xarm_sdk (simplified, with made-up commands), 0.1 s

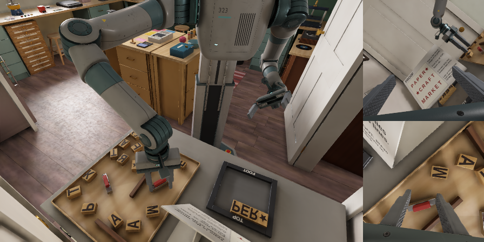R 619 -284 923, 1 0 -100, 16 -99 0, 56. L 360 128 1059, 83 -54 15, -32 -67 -67, 128. Base. Camera 968 -223 1530, -75 1 -66, 0 100 2
right.set_servo_cartesian([618.9, -283.7, 923.5, 180.0, -0.5, 9.4])
right.set_gripper_position(370)
left.set_servo_cartesian([359.7, 127.6, 1059.2, -77.6, -46.7, -132.5])
left.set_gripper_position(850)
base.move(0.0, 0.0, 0.0)

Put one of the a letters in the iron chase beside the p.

right.set_servo_cartesian([662.3, -337.2, 910.0, 180.0, -0.4, 4.8])
left.set_servo_cartesian([360.0, 127.7, 1059.2, -77.6, -46.8, -132.4])
